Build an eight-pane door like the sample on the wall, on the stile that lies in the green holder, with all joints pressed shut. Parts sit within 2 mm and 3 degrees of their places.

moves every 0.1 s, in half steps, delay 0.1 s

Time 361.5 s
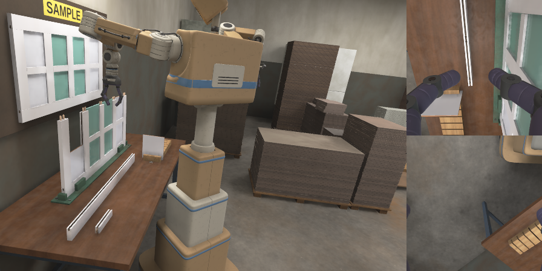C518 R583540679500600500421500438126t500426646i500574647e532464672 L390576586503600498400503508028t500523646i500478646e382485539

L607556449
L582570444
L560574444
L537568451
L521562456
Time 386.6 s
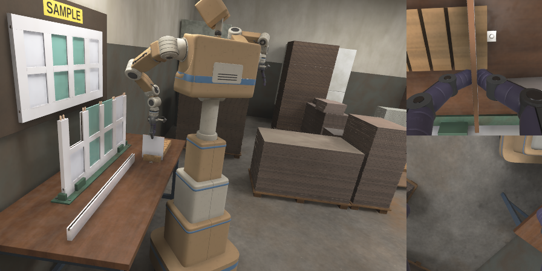C518 R601540720500600500415500447126t500426646i500574647e549464719 L429640658500600502492502400000t500508645i500493646e404532625

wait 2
L499484496e495486505
L499468496
L499444496
L499422496
L499408494500498500500
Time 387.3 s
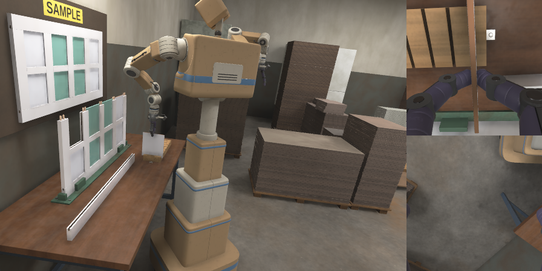C518 R601540720500600500415500447126t500426646i500574647e549464719 L429634658500600503492503400000t500508645i500493646e402528625

L499402496e476440500
L501404496e480438504
L499402496e484440503
L501404494e486440501
L499408492
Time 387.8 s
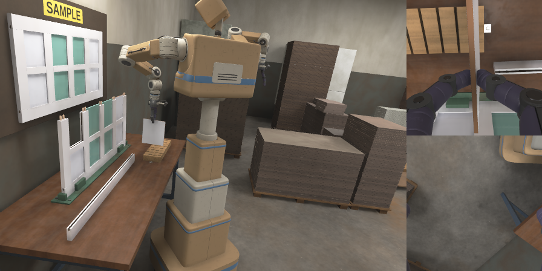C518 R601540720500600500415500447126t500426646i500574647e549464719 L429610657500600504493504400000t500507645i500493646e395513624

L496424478498496500500
L491448461498492500500e482456477
L482480432498486500500e476472460
L475508409500482500500e468498433
L470526388500478498500e465516407
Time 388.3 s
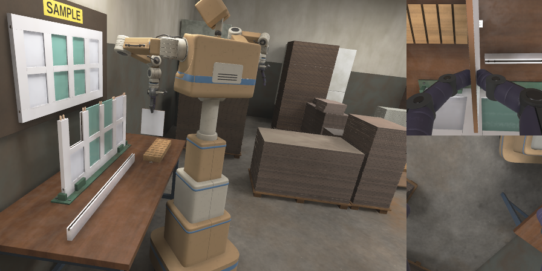C518 R601540720500600500415500447126t500426646i500574647e549464719 L427595649499600503498503400000t500507645i500493646e390501618

L468532378498474498500e467532386
L467532376498474500500e473532371
L467530376500476500500e486520356
L469530372500474500500e500508343
L471526373500476500500e518496338
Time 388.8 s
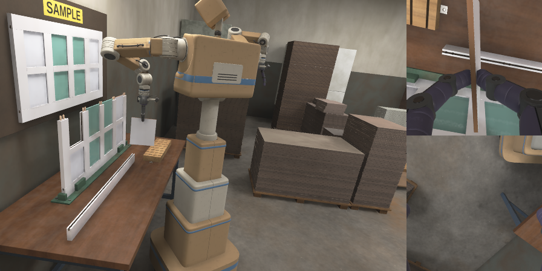C518 R600540720500600500415500447126t500426646i500574647e549464719 L419603619500600503520503402000t500507645i500493646e383507587

L473522371500478502500
L477516374500480502500
L484508379500482500500
L490498390500488500500
L496488409500492500500
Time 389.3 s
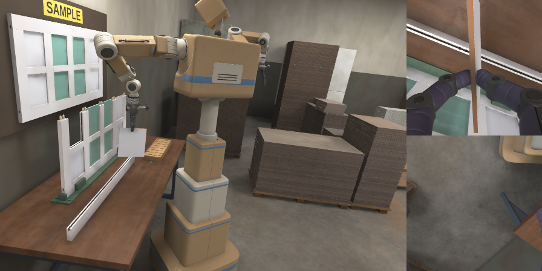C518 R600540719500600500415500447126t500426646i500574647e549465719 L412609587499600503538503408000t500507645i500493646e393503547

L497478425502494502500
L490458431502490500500
L476438433500482500500
L458418436500472500500
L443402443500464500500
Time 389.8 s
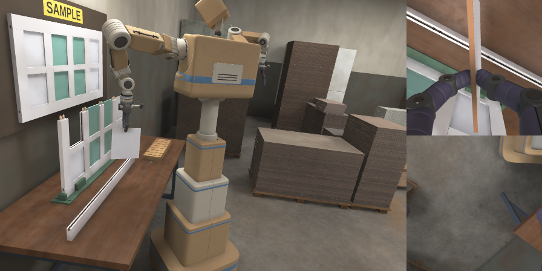C518 R600540719500600500415500447126t500426646i500574647e548465719 L408601566499600503547504412000t500507645i500493646e412490527

L433394453500460500500
L429396466500460500500
L426394471500456500500
L426394475500456500500e510462510
L425394477500456500500e499468514
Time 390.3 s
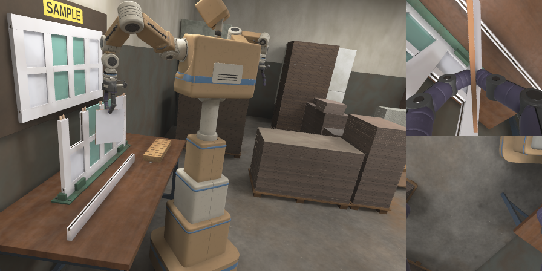C518 R600540720500600500415500447126t500426646i500574647e548465719 L391575555497600503574504433000t500507645i500493646e426473523

L425392477500456500500
L427396477500456500500
L425394477500456500500e471452544
L427400481500458500500e465446555
L432406482500460500500e463446566
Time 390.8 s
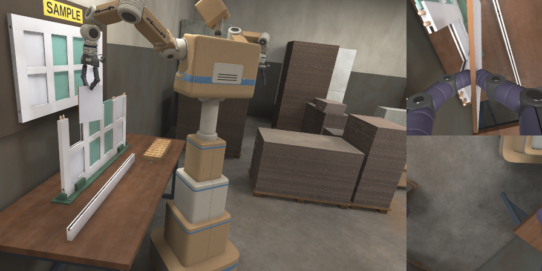C518 R600540719500600500415500447126t500426646i500574647e548465719 L371548548496600502594504466000t500507644i500493646e423463530

L440428484500466500500e463458564
L451452488500474502500e464476551
L466488492500486502500
L477516496
L489528498500498500500
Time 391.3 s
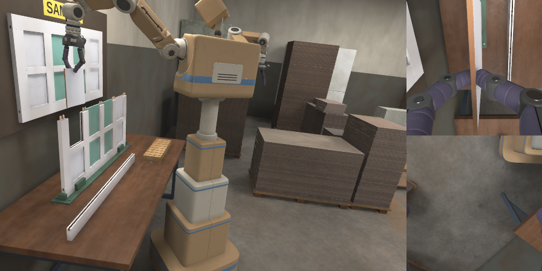C518 R600540720500600500415500447126t500426646i500574647e548465719 L356533545496600501600504492000t500507644i500493646e414454543

L498526498
L504516501
hold
hold
hold
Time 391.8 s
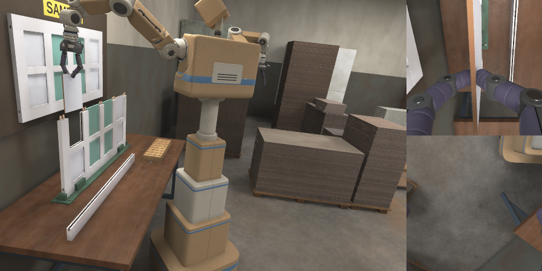C518 R600540719500600500415500447126t500426646i500574647e549465719 L354539545496600501600504492000t500507644i500493646e412458542

hold
hold
hold
L506496499
hold
hold
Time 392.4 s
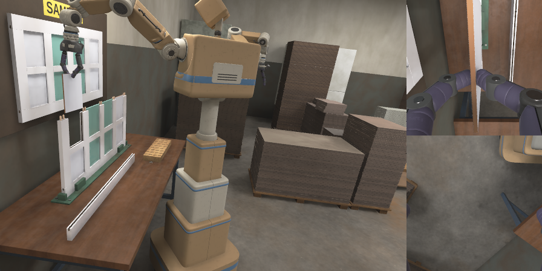C518 R600540719500600500415500447126t500426646i500574647e548465719 L354539545496600501600504492000t500507644i500493646e412458542

hold
L504506499505500505500
L506516501507500507500
L506522501507500507500
L504520501
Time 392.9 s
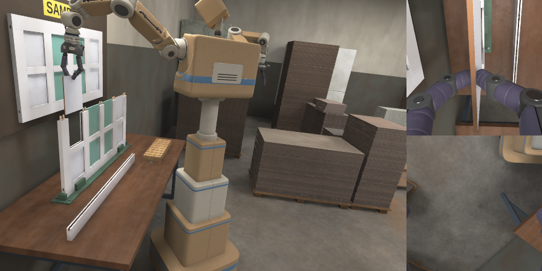C518 R600540719500600500415500447126t500426646i500574647e549465719 L355541545493600505599507493000t500507644i500493646e414459539

L502512502
hold
L504496499
hold
hold
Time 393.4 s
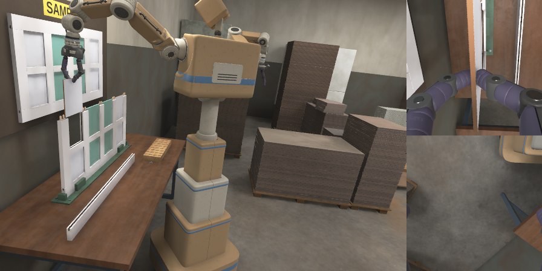C518 R600540720500600500415500447126t500426646i500574647e548465719 L354544545492600505599508493000t500507644i500493646e414461537

hold
L504496497
hold
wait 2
L506498499
L506500499
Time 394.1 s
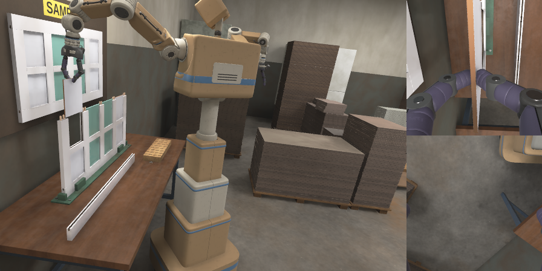C518 R600540720500600500415500447126t500426646i500574647e548465719 L355544545492600505599508493000t500507644i500493646e414461537

L506502499
L504504499
L502504500
L502504500
L504502499
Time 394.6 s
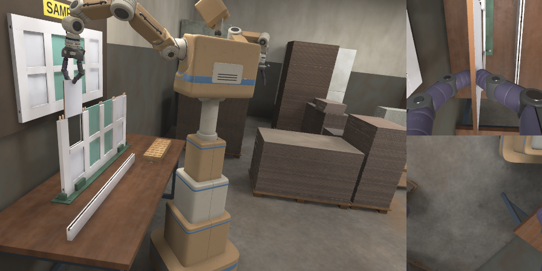C518 R600540720500600500415500447126t500426646i500574647e548465719 L355545545492600505599508493000t500507644i500493646e414462536

hold
hold
L504490499
L504484499
L502478500
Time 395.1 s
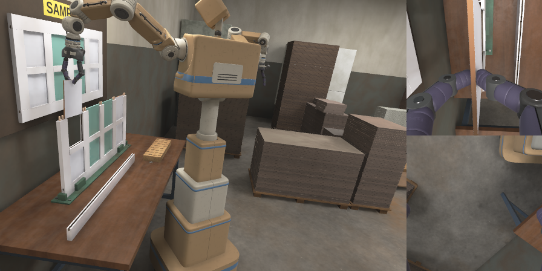C518 R600540719500600500415500447126t500426646i500574647e548465719 L355545545492600505599508493000t500507644i500493646e414462536

L502480500
L504490499
L504500499
L504502499
hold
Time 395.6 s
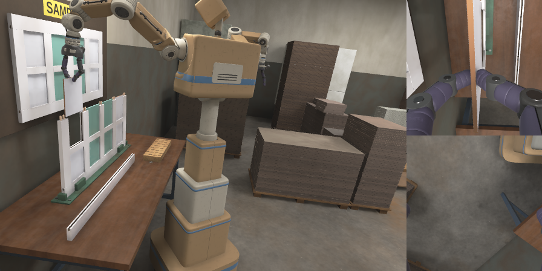C518 R600540720500600500415500447126t500426646i500574647e548465719 L355543545492600505599508493000t500507644i500493646e415461537

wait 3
L504498499
L504500499
L502504500
L502506500
L504508499
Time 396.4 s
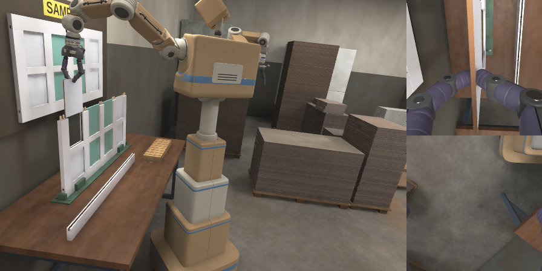C518 R600540719500600500415500447126t500426646i500574647e549465719 L355544545492600505599508493000t500507644i500493646e414462537

L504506499
hold
hold
hold
hold
L504510499
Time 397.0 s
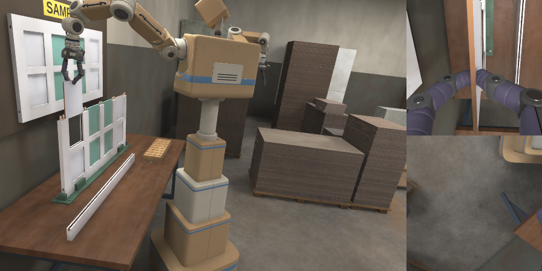C518 R600540720500600500415500447126t500426646i500574647e549465719 L355546545492600505599508493000t500507644i500493646e414463536

L504526499
L504554497t500472482i500543465
L504578497500502500500
L504592499
L504596499
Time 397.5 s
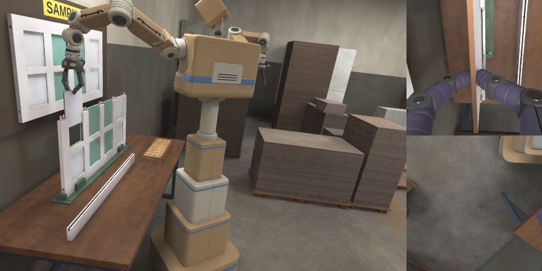C518 R600540719500600500415500447126t500426646i500574647e548465719 L355560545493600506599508492000t500507645i500493646e412468534

L504588499
L506576499
L506556499
L504536499
L502522500
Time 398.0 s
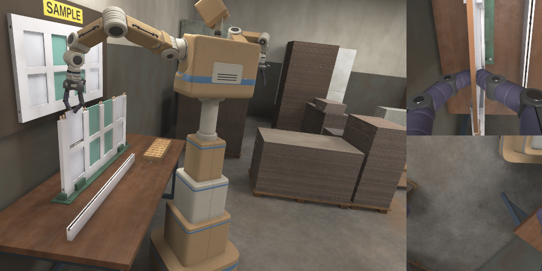C518 R600540719500600500415500447126t500426646i500574647e549465719 L355580545493600506599508492000t500507645i500493646e407479533

L504516497
L504512499
L504508499
hold
hold
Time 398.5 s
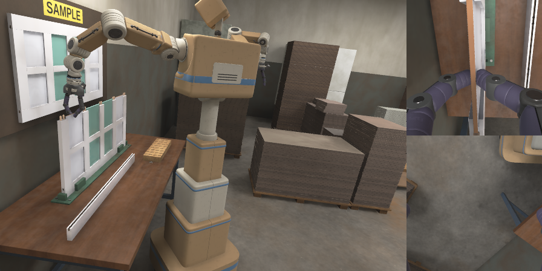C518 R600540720500600500415500447126t500426646i500574647e549465719 L355584545492600505599508492000t500507644i500493646e406482534

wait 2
L502496500
hold
L504498499
hold
Rt500502500i500498500 Lt500475485i500540470
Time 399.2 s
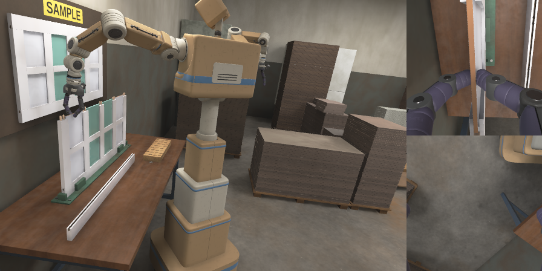C518 R600540719500600500415500447126t500426646i500574647e548465719 L355584545492600505599508492000t500507644i500493646e406482534

R507506505500498498500t500512500i500488500e496500499 Lt500488494i500521489
R509516515501494494500e489498494 Lt500501500i500500501
R516536532504486487500t500510499i500489499e481506495 L502492500t500503500i500498500
R523558549504478479500t500507499i500490499e475516498 L502482500t500504500i500496500
R528576566505474471500t500506500i500489500e469546508 L506460499t500506500i500493499
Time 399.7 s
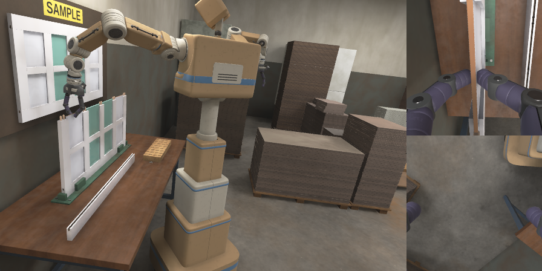C518 R602544723505600501418504443107t500438646i500561647e547465718 L355584545492600505599508492002t500510645i500491647e406482534

R531586580508470468500t500506500i500488500 L510438500t500507501i500493500
R531594592508470468500t500506500i500487500 L524428498t500504501i500495500
R525590595507474472500t500507500i500488500 L542430497t500501501
R517586596506478477500t500508500i500488500 L556438494
R511582596507480481500t500508500i500488500 L562448495
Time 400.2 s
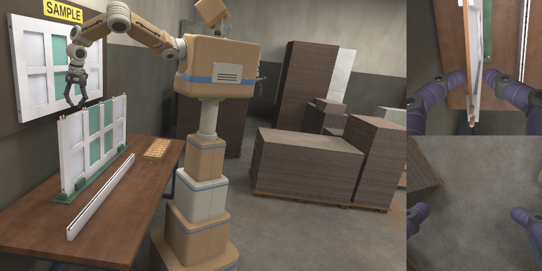C518 R609566744529595508437525426080t500448646i500544646e541484723 L359570545492600505599509492016t500517646i500484646e413474531

R507570584506484487500t500508500i500488500 L554462494
R505556570506488489500t500508500i500488500 L538474495
R504550566504492491500t500508500i500489500 L520486498
R503552573504492491500t500512500i500495500
R503560585504490489500t500512500i500496500
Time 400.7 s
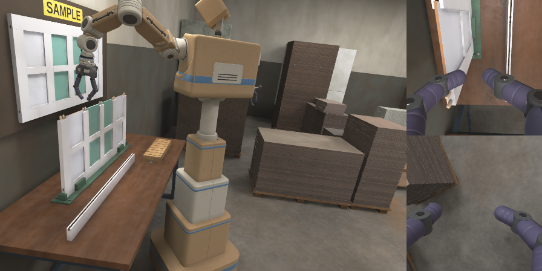C518 R611583765539591515450534420050t500460646i500527647e542501725 L370562544492600505599509492016t500516646i500484646e423467527

R505572597506486487500t500512500
R508576598505484485500t500501499i500496499
R508570588505484485500t500509497i500482494
R508550568506486487500t500502500i500499500 L504496497
R505532542504490491500t500513497i500485495
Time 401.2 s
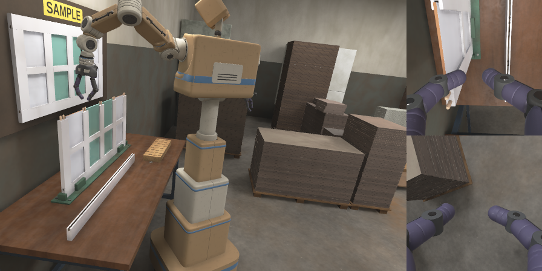C518 R611601789547586521464541416030t500473645i500519645e558516728 L370562544492600505599508492016t500516646i500484646e423467527

R504516522t500500502i500509503
hold
R504498499502498500500t500496502
hold
hold
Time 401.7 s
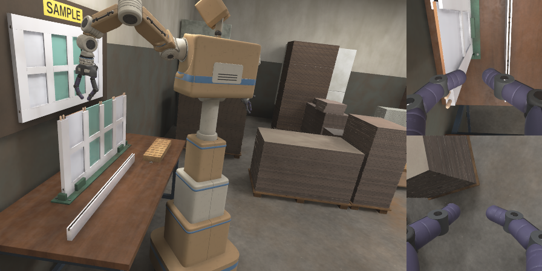C518 R612605795550583525470543415027t500477646i500521646e566521728 L370562544492600505599508492016t500516646i500484646e423467527

R502498500
hold
hold
R504496499500498500500
R507492503499494496500
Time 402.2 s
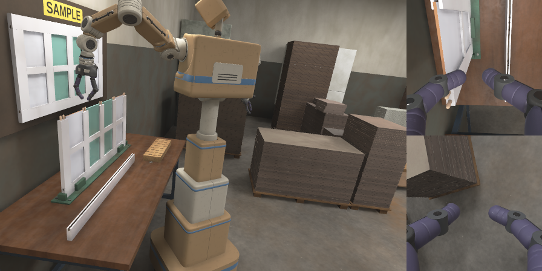C518 R612605795550583525470544415029t500477646i500523647e565521728 L370562544492600505599508492016t500516646i500484646e423467527

R507486507499488492500
R508482513496482487500
R511476518495476483500
R510470523492470479500e497510496
R507464525489466475500e495510495
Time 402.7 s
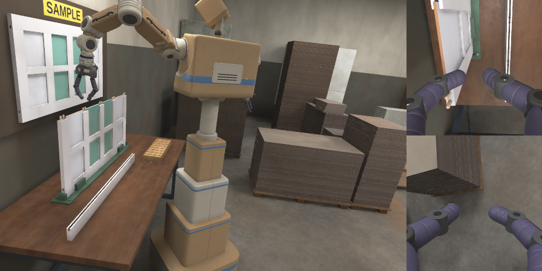C518 R614602798553579530485543411029t500477646i500523647e564522728 L370562544492600505599508492016t500516646i500484646e423467527

R499462529488460470500e489516496
R494458532486456466500e484514493
R484456533483452462500e482516491
R472454536481448461500e480516491
R461458533476448458500e480514489
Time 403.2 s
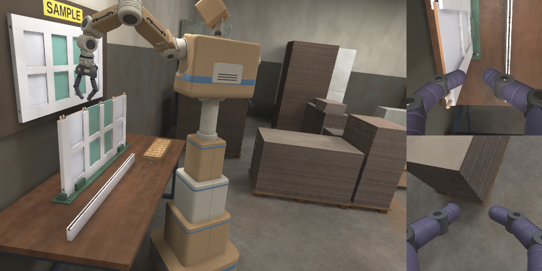C518 R613591807560568542529530409029t500477646i500523647e561525726 L370562544492600505599508492016t500516646i500484646e423467527

R451458533475446454500e478514490
R439460533475446454500e475516486
R426462530475446452500e473516485
R415468523477448449500e472518483
R406470519477448449500e472518481
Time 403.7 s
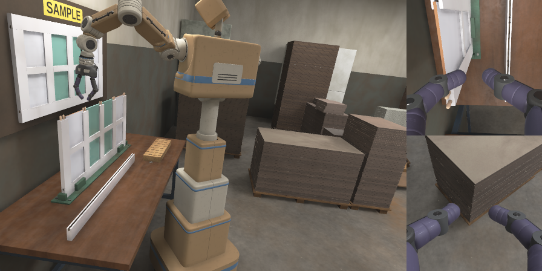C518 R598581816561554558573490432029t500477646i500523647e555529723 L370562544492600505599508492016t500516646i500484646e423467527

R402476511477450449500e472516481
R399480504479454451500e470516479
R398484498481456451500e469516477
R397488490483458450500e471518475
R401494483483462452500e475516474
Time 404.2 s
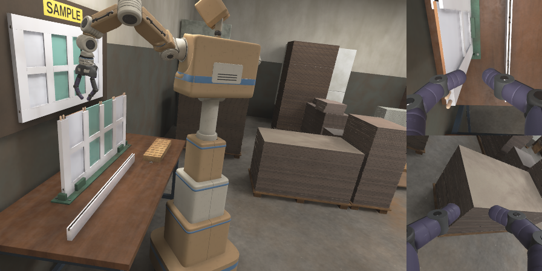C518 R571575819554542573579444474029t500477646i500523647e547533717 L370562544492600505599508492016t500516646i500484646e423467527

R405498479486464454500e473518474
R412498475488468457500e475516474
R415500471491470459500e477516474
R427502466493472461500e479516475
R433502467494476465500e484514477
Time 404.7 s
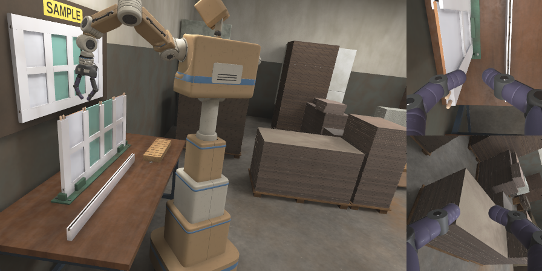C518 R546575814545531584552415504029t500477646i500523647e541538710 L370562544492600505599508492016t500516646i500484646e423467527

R439502468494478467500
R450504470497482472500
R459502475498484478500
R469502477498488480500e494506487
R474500480499490484500
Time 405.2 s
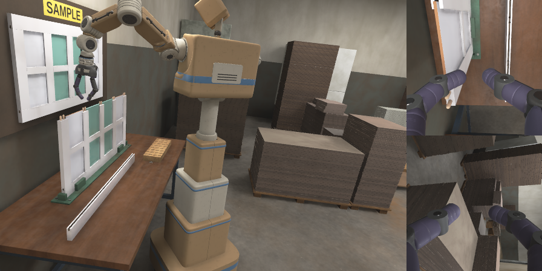C518 R530576807537524590525404515029t500477646i500523647e537542704 L370562544492600505599508492016t500516646i500484646e423467527

R485498486500494490500
R493498493501496496500
R499498496500498498500
hold
hold
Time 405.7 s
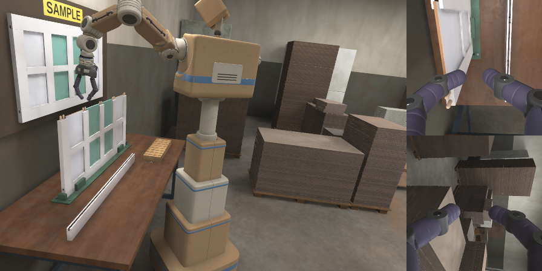C518 R525576804534521592516403517029t500477646i500523647e536543703 L370562544492600505599508492016t500516646i500484646e423467527

R506496499
R506496497
R510490490499494496500
R515482481496486491500
R525472471495478483500
